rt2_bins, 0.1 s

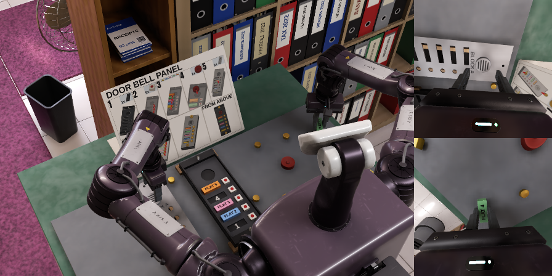R 525 -458 61, 1 0 -100, 55 83 1, 19. L 568 138 92, 0 0 -100, 100 -3 0, 60. Base. Camera -305 503 1441, 54 -34 -77, -54 -84 0

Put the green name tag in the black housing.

0 127 139 133 128 128 141 255 128 128 128 128 128 128 116 128 128 128
